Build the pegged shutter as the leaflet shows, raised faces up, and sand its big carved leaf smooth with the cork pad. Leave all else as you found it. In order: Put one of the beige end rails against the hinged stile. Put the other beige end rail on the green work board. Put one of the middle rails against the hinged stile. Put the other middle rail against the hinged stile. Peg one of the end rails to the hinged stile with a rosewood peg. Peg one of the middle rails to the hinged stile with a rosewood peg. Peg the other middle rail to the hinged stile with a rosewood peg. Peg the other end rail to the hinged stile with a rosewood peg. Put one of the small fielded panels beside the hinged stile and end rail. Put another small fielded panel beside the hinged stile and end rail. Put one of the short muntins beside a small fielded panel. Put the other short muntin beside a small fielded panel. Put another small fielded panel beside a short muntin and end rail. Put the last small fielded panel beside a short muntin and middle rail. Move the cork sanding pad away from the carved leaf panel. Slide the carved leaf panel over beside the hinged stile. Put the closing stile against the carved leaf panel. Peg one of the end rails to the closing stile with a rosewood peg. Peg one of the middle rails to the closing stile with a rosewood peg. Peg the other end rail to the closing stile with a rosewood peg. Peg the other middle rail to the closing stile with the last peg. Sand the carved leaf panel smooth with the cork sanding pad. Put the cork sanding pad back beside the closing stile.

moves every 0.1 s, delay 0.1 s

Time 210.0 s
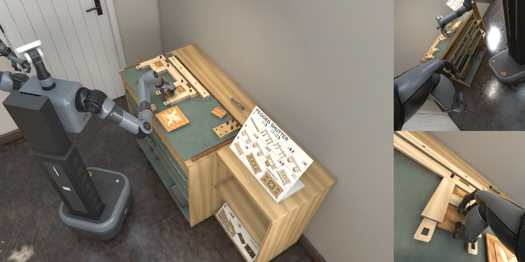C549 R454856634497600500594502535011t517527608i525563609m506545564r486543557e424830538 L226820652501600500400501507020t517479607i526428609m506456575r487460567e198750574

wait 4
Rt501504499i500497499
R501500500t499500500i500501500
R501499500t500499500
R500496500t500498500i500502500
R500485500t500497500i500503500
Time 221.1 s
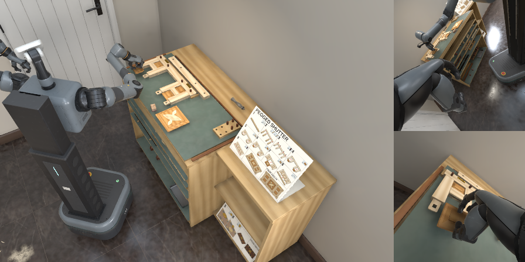C549 R397848692501600499593500537011t517527608i525564609m506544564r486543557e408810598 L226821652501600500400501507020t517479607i526428609m506456575r487460567e198750574

hold
hold
hold
hold
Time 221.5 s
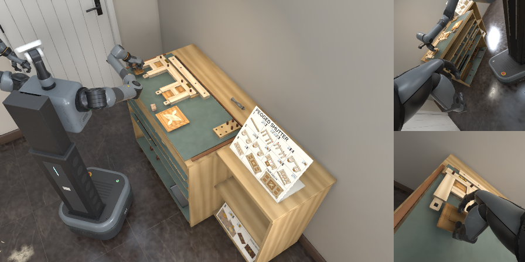C549 R397849692500600500593500537011t517527608i525564609m506544564r486543557e407811598 L226820652501600500400501507020t517479607i526428609m506456575r487460567e198750574

hold
hold
R490506495501500501500
R482513491502500502500
R486515492
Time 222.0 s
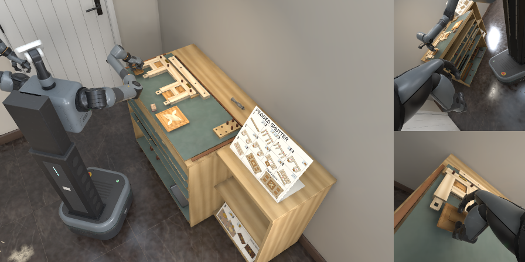C549 R395850691500600501593500537011t517527608i525564609m506544564r486543557e407812597 L226820652501600500400501507020t517479607i526428609m506456575r487460567e198750574

R495512497
R499509500
R501506501
R505503502
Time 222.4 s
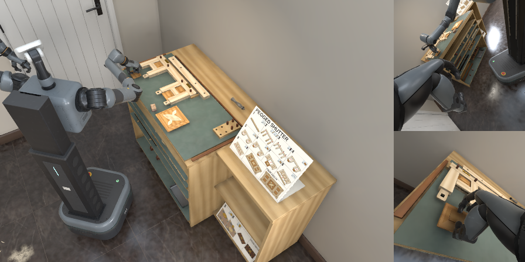C549 R392856689499600502593501537011t517527608i525564609m506544564r486543557e406815596 L226820652501600500400501507020t517479607i526428609m506456575r487460567e198750574

R509501504
R516500509
R521500512
R519500511
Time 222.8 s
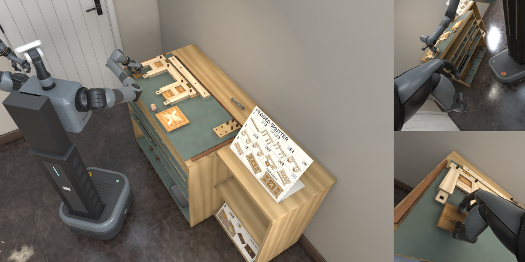C549 R395856691499600502593501537011t517527608i525564609m506544564r486543557e406814596 L226820652501600500400501507020t517479607i526428609m506456575r487460567e198750574

R516500509
R516500509
R518500510
R520501511
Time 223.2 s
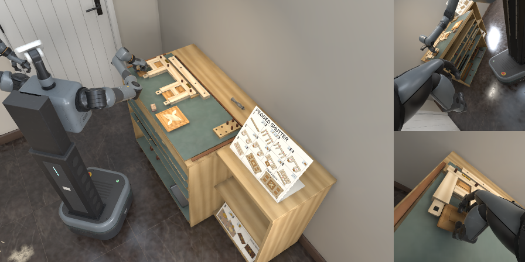C549 R403856696498600501593501537011t517527608i525564609m506544564r486543557e406812598 L226820652501600500400501507020t517479607i526428609m506456575r487460567e198750574

R520501511
R517501510
R514501508
R508501504
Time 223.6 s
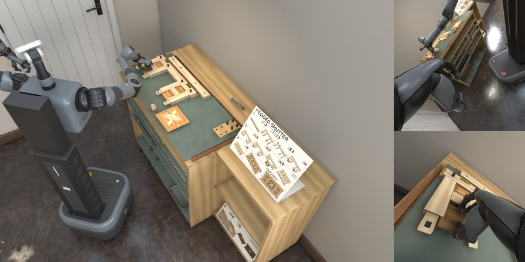C549 R411856700498600501593501537011t517527608i525564609m506544564r486543557e405809600 L226820652501600500400501507020t517479607i526428609m506456575r487460567e198750574

R503501501
Re503498500
hold
hold
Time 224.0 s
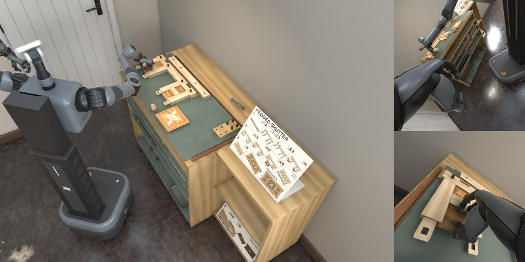C549 R413856701499600502593500537011t517527608i525563609m506544564r486543557e405808601 L226820652501600500400501507020t517479607i526428609m506456575r487460567e198750574

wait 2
R501500500t500503499i500497499
Rt499500500i500499500
R501499500t500499500i500501500
R500495500t500498500i500502500
R500481500t500497500i500503500
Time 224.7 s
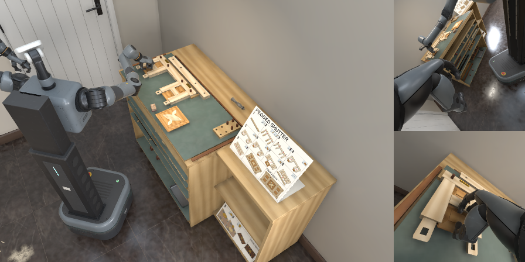C549 R413856701499600502593501537011t517526608i525563609m506544564r486543557e406807601 L226820652501600500400501507020t517479607i526428609m506456575r487460567e198750574

R500467500t500498500i500504500m500499504r500499503
R500463500m500500506r500499505
R500468500m500500506r500499505
R499480500t501501500m500500506r500499505
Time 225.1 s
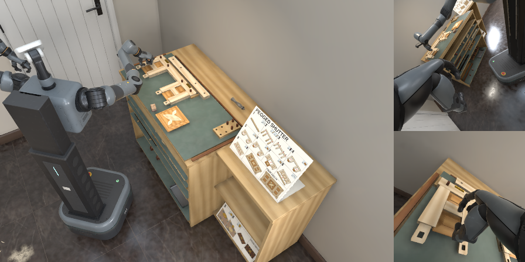C549 R413845701499600502593501537015t517524608i526567609m506543568r487542560e408804602 L226820652501600500400501507020t517479607i526428609m506456575r487460567e198750574

Rm500500505r500499504
Rr500499503
hold
Rm500500501r500500501 B500500499
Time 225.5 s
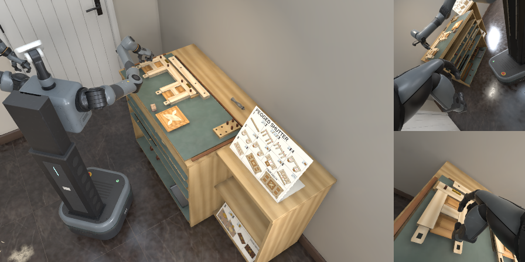C549 R413840702499600502593501537015t517525608i526568609m506544574r487540566e408803602 L226820652501600500400501507020t517479607i526428609m506456575r487460567e198750574

B500500493
B500500480
R502500499 L501500500 B500500463
B500500449
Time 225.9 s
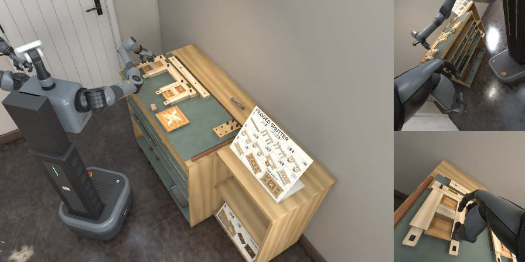C549 R418840698499600502594500533015t518525608i526568609m506544575r487540566e409802600 L230820655501600500401501510020t517479607i526428609m506456575r487460567e199750576

R504501499 L503499501 B500500438
B500500432
L501500500 B500500427
B500500426
